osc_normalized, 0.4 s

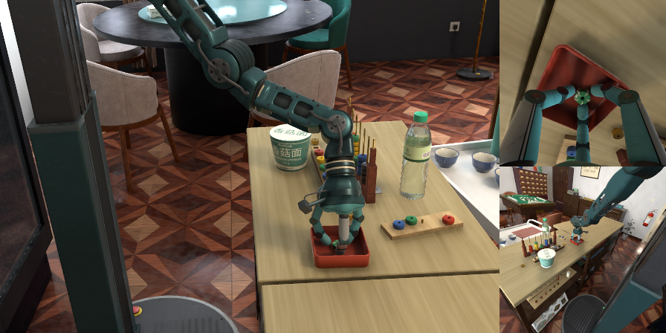R 470 -300 820, 0 0 -100, 5 100 0, 31, tips 0 -23 152, 21 12 152, -21 12 152. Base. Camera 222 -1224 1492, 6 89 -46, 100 -9 -4

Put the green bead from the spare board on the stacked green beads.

[0.009, 0.002, 0.193, 0.000, 0.000, 0.000, 0.58, 0.000, 0.000, 0.000, 0.000, 0.000, 0.000, 0.000, 0.000, 0.000, 0.000, 0.000, 0.000]
